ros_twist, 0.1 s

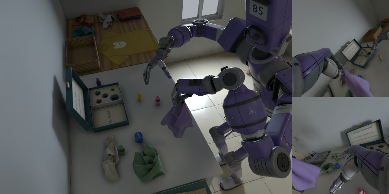R 500 -184 221, 0 86 -50, 100 0 0, 96, tips 15 -12 123, 21 106 124, 4 106 125, -13 107 122. L 507 94 353, 29 -16 -94, -82 46 -34, 0, tips 15 -40 124, 22 -50 126, 4 -42 122, -13 -47 122. Base. Camera 745 625 971, -14 -68 -72, -97 26 -5

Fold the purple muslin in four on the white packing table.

right_twist: {linear: {x: 0.000, y: 0.000, z: 0.000}, angular: {x: 0.00, y: 0.00, z: 0.00}}
right_gripper: {position: 0.096}
right_thumb: {thumb_x: 0.000, thumb_y: 0.000, thumb_z: 0.000}
right_index: {index_x: 0.000, index_y: 0.000, index_z: 0.000}
right_middle: {middle_x: 0.000, middle_y: 0.000, middle_z: 0.000}
right_ring: {ring_x: 0.000, ring_y: 0.000, ring_z: 0.000}
left_twist: {linear: {x: 0.043, y: -0.020, z: 0.107}, angular: {x: -0.02, y: -0.09, z: 0.02}}
left_gripper: {position: 0.000}
left_thumb: {thumb_x: 0.000, thumb_y: 0.000, thumb_z: 0.000}
left_index: {index_x: 0.000, index_y: 0.000, index_z: 0.000}
left_middle: {middle_x: 0.000, middle_y: 0.000, middle_z: 0.000}
left_ring: {ring_x: 0.000, ring_y: 0.000, ring_z: 0.000}
cmd_vel: {linear: {x: 0.000, y: 0.000}, angular: {z: 0.00}}
